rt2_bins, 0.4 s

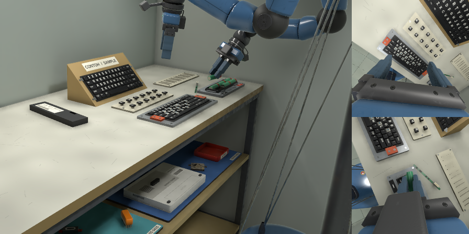R 424 -198 78, 41 43 -80, 89 -37 26, 17. L 502 132 205, 12 -4 -99, 43 -90 9, 94. Base. Camera -15 1369 443, 33 -89 -32, -93 -37 7

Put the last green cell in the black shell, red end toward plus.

0 110 127 117 118 126 175 225 128 128 128 128 128 128 0 128 128 128
